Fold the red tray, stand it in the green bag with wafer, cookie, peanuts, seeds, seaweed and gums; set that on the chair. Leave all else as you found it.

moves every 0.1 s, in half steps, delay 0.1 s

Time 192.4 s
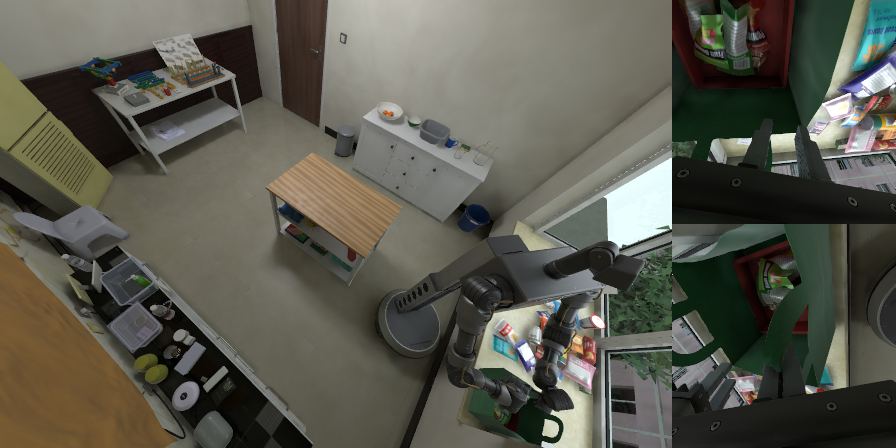C557 R762829223548587486431547556002e666770248 L800827215539591489571478567028e814777285

L501456473499566496500
L500462463499566498500
L500468456499566496500
L498474454499566496500
L499478452499566496540
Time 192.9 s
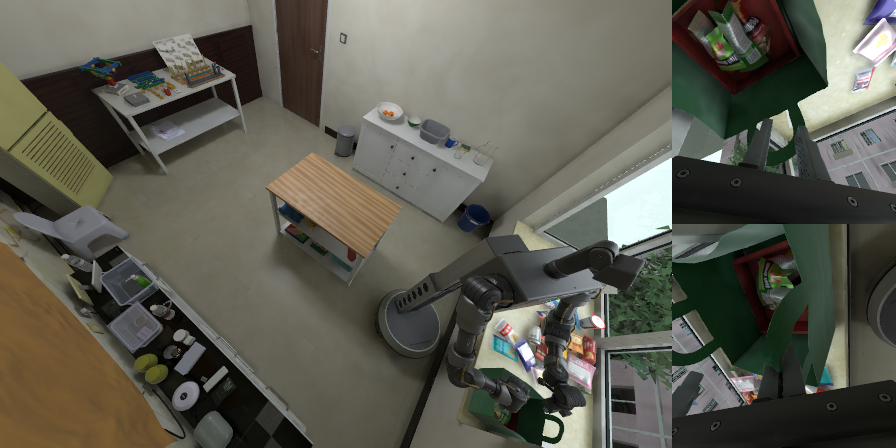C557 R762829223548587486431547556002e666770248 L800817206529590468596475516028e817779291

L499482450499564496540
L499482450499564496540
L497484449499566496537
L497486451499564496500
L499490466499546498500
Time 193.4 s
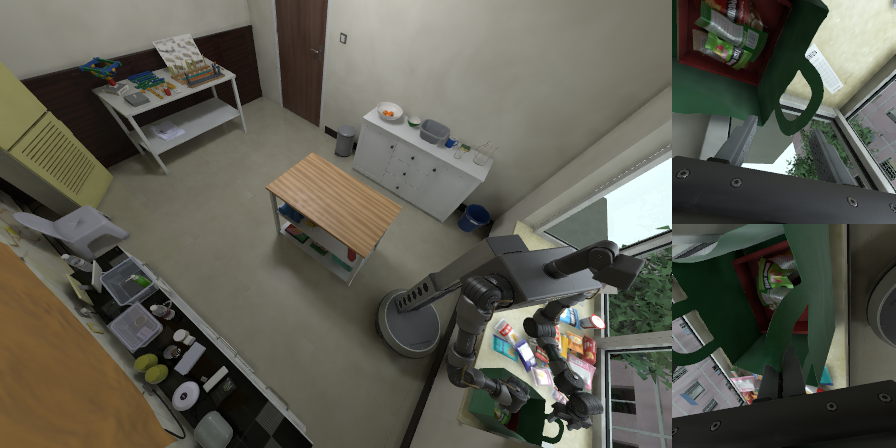C557 R762829223548587486431547556002e666770248 L799812192507589456585472455070e796783291

hold
L501498498498504499500
hold
L501500502500500500500
hold
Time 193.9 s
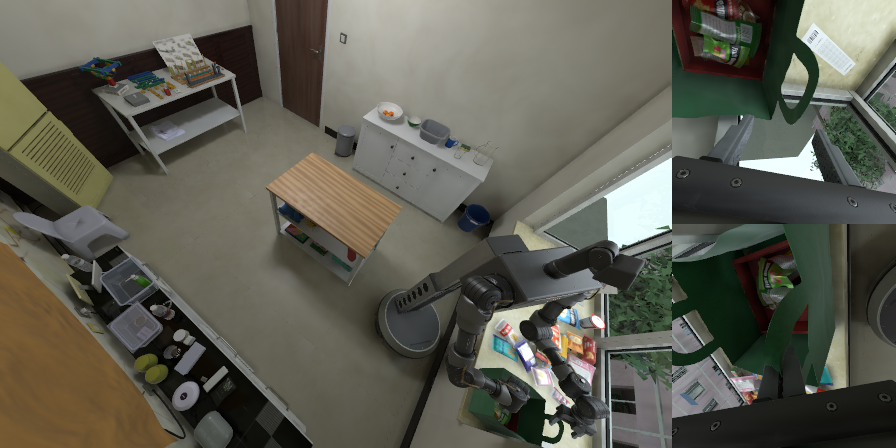C557 R762829223548587486431547555002e666770248 L799812190503589455580471448070e793783290

L500500500
hold
hold
hold
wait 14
L518520486501500498500
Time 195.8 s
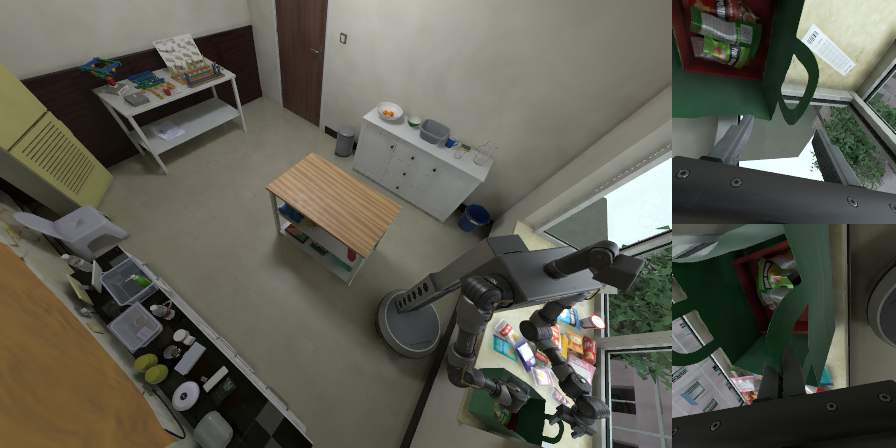C557 R762829223548587486431547556002e666770248 L799812190503589455580471448070e793783290

L536540475
L546550467501498496500
L544552469499498496500
L528550481
L510544494
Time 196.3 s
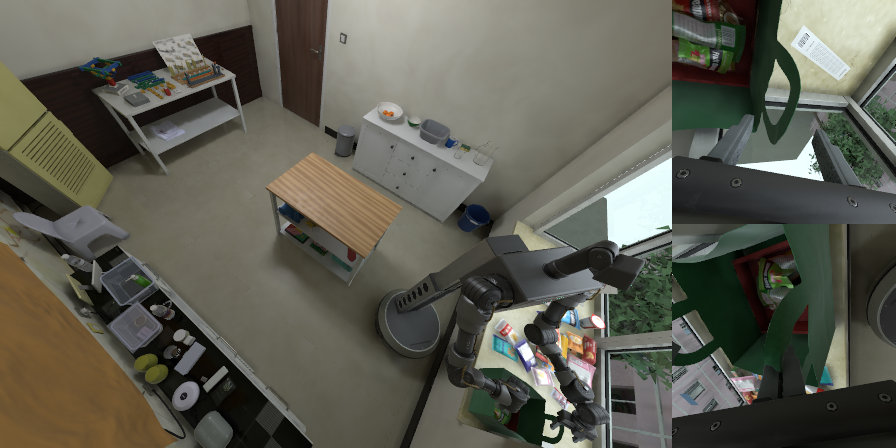C557 R762829223548587486431547556002e666770248 L808823184505589455580469448070e797780285

L501526502
L499508502
hold
L500500500500500500460
L500500500500500500460
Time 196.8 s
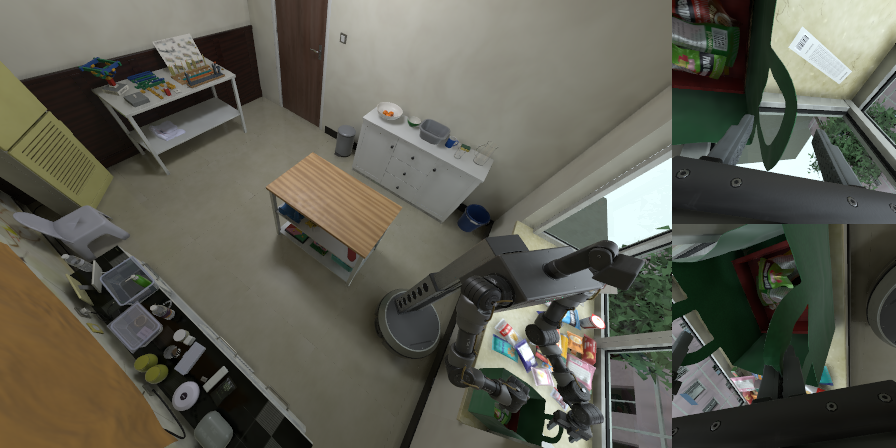C557 R762829223548587486431547556002e666770248 L809827183506589455580469449070e797780286

L500498500500500500460
L500498500500500500460
L500498500500500500462
hold
L500500500
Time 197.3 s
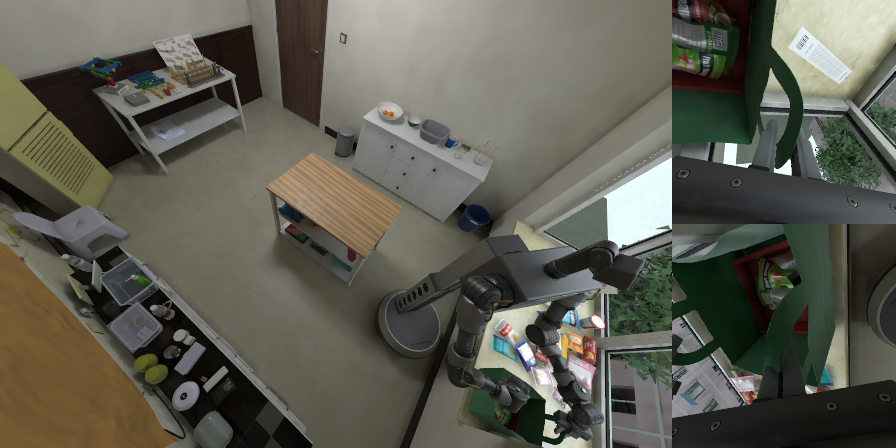C557 R762829223548587486431547556002e666770248 L809827183506589455580469449003e797780286

hold
L499500502
L495500505
L490500506
L488498507
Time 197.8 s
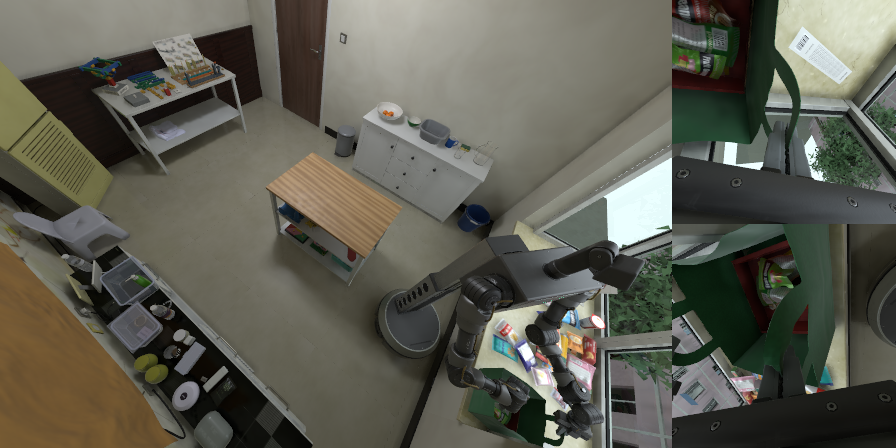C557 R762829223548587486431547556002e666770248 L808827184506589455580469449002e797781286

L489498509
L489500509499502502500
L490502508
L493500504
hold
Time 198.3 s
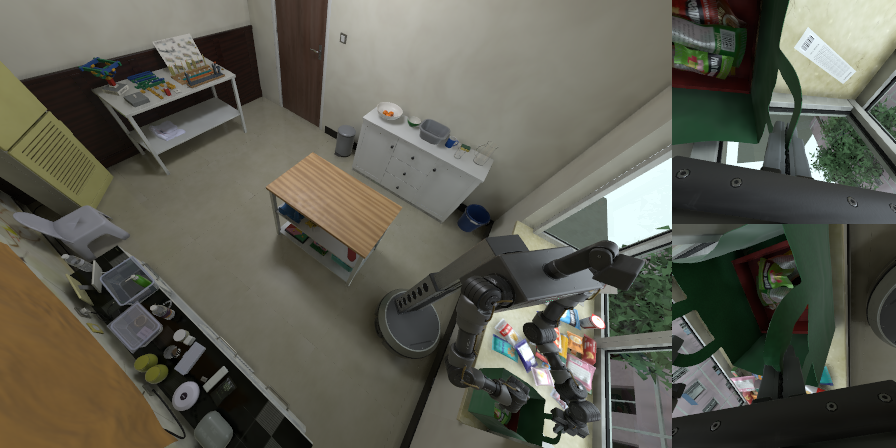C557 R762829223548587486431547556002e666770248 L806827186504589455580469448002e795782288

hold
hold
R501492498 L498492501
R503480497 L495480503
R508458494 L492460506496500501500
R508440494 L487442509493500502500
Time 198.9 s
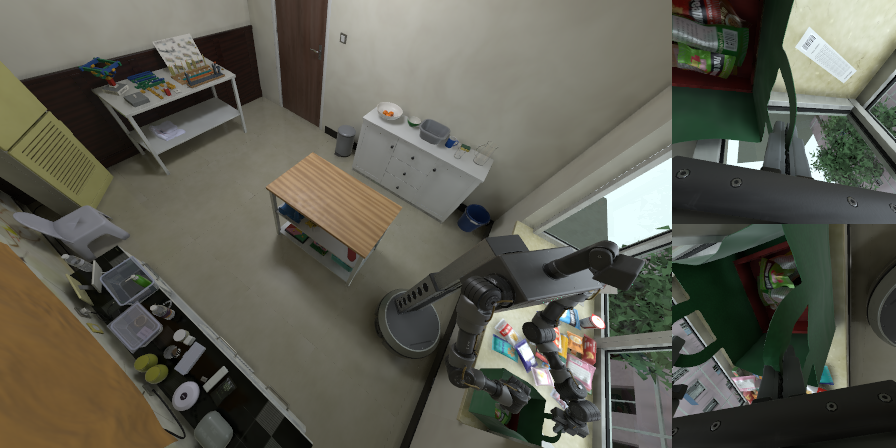C557 R762826222548587486431547556002e667769247 L805825186504589454580469448002e795782289

R500434494495496503500 L476434518493496504500
R485440496491492504500 L465438528492492508500
R465458499488488505500 L450460538492490514500
R449476503488486505500 L436478545493490517500
R442490509488486505500 L429492547493488519500
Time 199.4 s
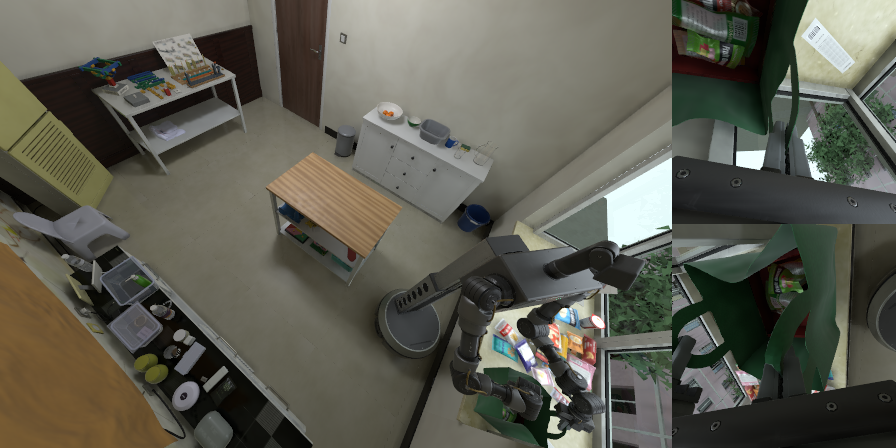C557 R758812221546587483427549548002e664765242 L796811193500586448585473455002e788786297

R438496514488486505500 L431496545493488519500
R435498517486486506500 L436500545493488519500
R433500517486486506500 L441500542493488517500
R431500516488486507500 L441500542495488517500
R431498516488488507500e436484499 L441498542495488517500
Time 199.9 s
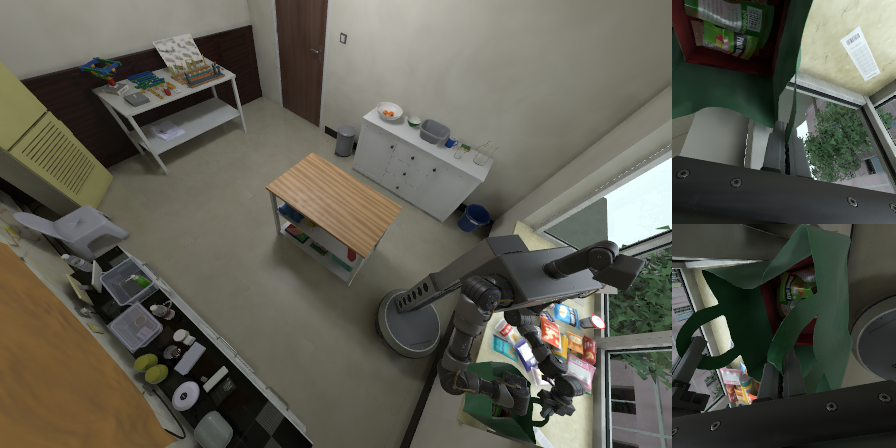C557 R742812225545587478419550532002e648765243 L779811204493582443593484466002e781790311

R433498517486488506500e433476494 L439498541497488518500
R436498513486488506500e436478499 L443500540497488518500
R453498512490490506500e455488504 L457500530498492514500
R471498507495494505500e474496505 L474500520498494508500
R489500503 L490498508499498504500
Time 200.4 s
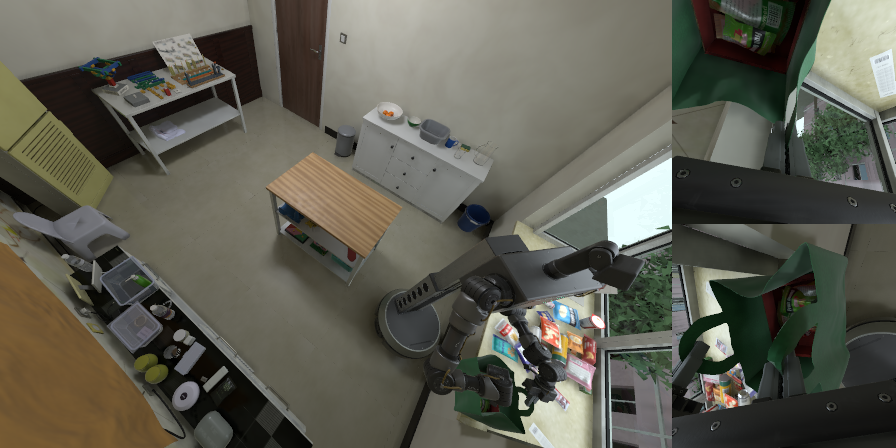C557 R727811228542586473414548519002e635761244 L766811214487579440597497475002e779791320

hold
L500500500
hold
hold
hold
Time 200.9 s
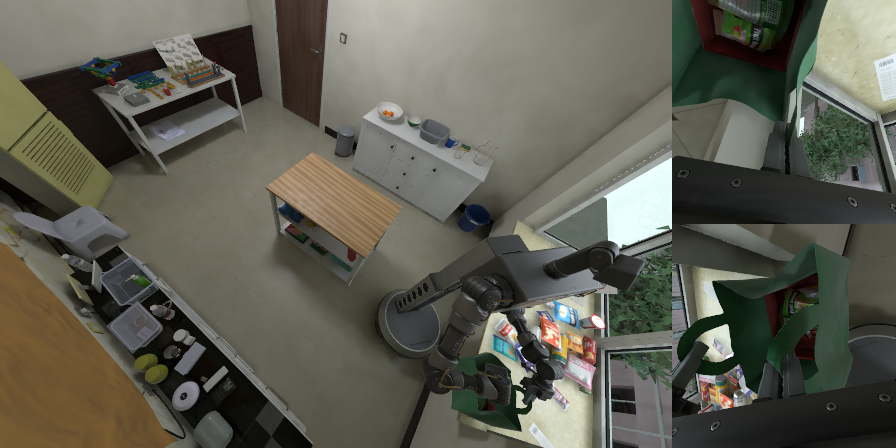C557 R726811228542587473414547519002e635761244 L765811214487579440597498475002e778791321

hold
hold
hold
hold
hold
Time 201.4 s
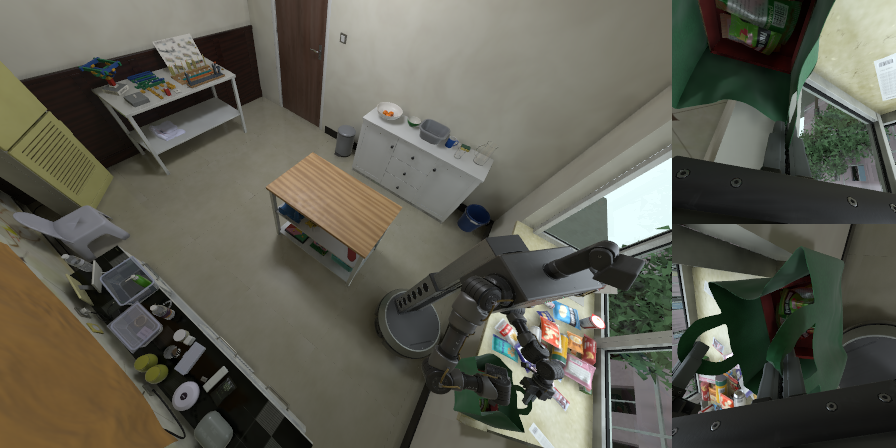C557 R726811228542587473414547519002e635761244 L765811214487579440597498475002e778791321

hold
hold
B493500500
B479500500
B463500500
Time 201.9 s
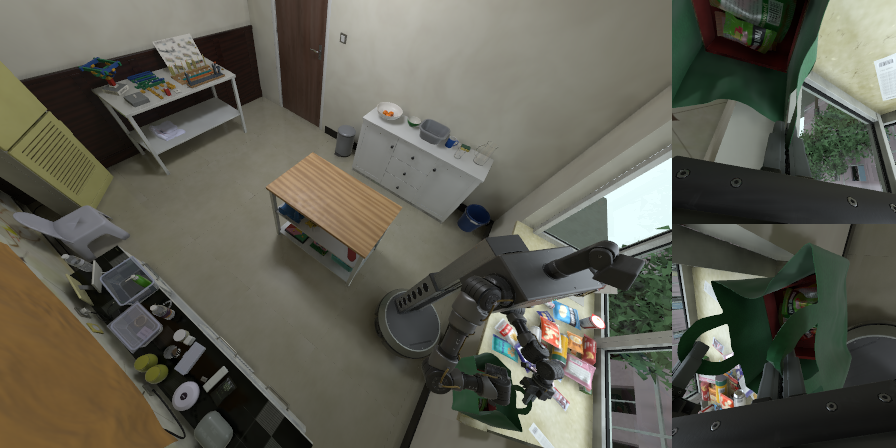C557 R726812229542587473414547519002e635761245 L765811215487579440597498475002e778791322

B453500500
B452500500
B458500500
B473500500
B491500499
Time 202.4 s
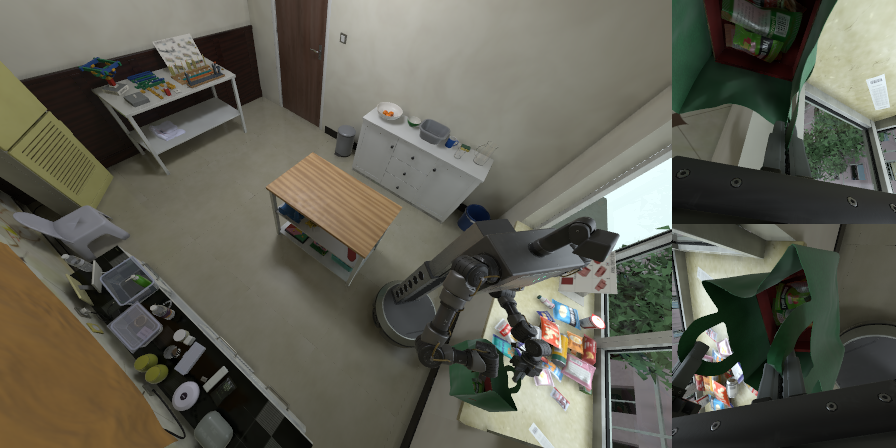C557 R722811253542586472414548518002e631761268 L761810240487579439597497475002e774791346

L501506488 B500500494
B502500488
B500500480
R496496507 L496494507 B500500472
B500500464
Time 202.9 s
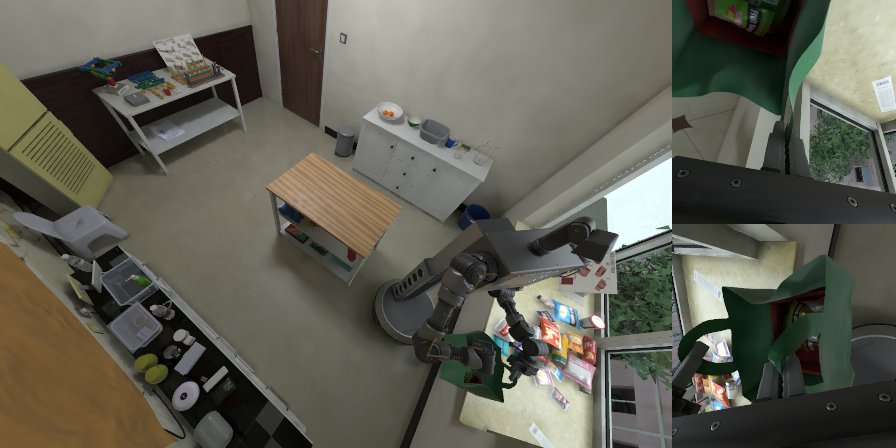C557 R717812252541587472415547522002e626761273 L756811237484579441596498471002e773791342

B500500458
B500500452
B500500445
B500500440
R496496505 L496496505 B500500435
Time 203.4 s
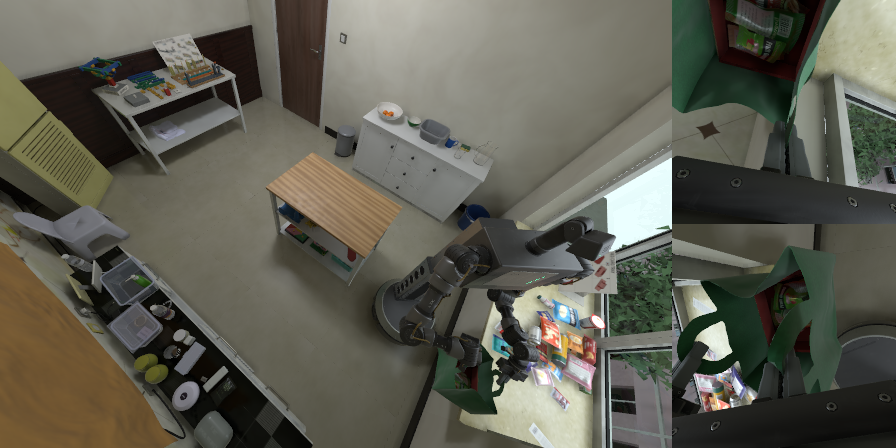C557 R698812254535587465420547537002e611761292 L734811232474579444589498455002e769791333

B500500430
B500500425
B500500422
B500500418
L499498502 B500500416
